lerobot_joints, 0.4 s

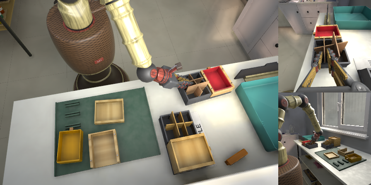R joints -7 22 46 77 81 45 47, 667 277 72, 21 73 -64, 96 -28 0, 17. Torso joints 166. Camera 939 -173 853, -40 25 -88, 55 84 -1
{"j1.pos": -7.1, "j2.pos": 21.8, "j3.pos": 46.4, "j4.pos": 76.9, "j5.pos": 80.7, "j6.pos": 45.4, "j7.pos": 47.3, "grip.pos": 13, "t1.pos": 165.7}

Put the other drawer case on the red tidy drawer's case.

{"j1.pos": -6.8, "j2.pos": 19.0, "j3.pos": 44.7, "j4.pos": 79.0, "j5.pos": 78.3, "j6.pos": 46.0, "j7.pos": 50.5, "grip.pos": 13, "t1.pos": 165.7}
